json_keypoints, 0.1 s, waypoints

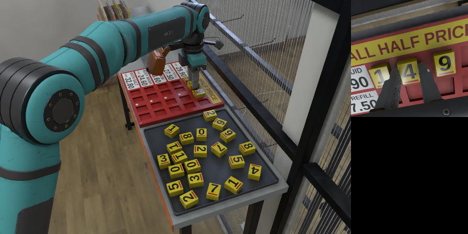R 479 745 34, 0 0 -100, 33 -94 0, 27. Camera 449 -105 606, -3 76 -65, 100 1 -4
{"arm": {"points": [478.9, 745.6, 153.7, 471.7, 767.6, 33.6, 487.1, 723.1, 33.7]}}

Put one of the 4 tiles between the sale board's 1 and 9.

{"arm": {"points": [479.1, 745.9, 148.9, 476.3, 755.0, 28.9, 482.9, 736.1, 29.0]}}
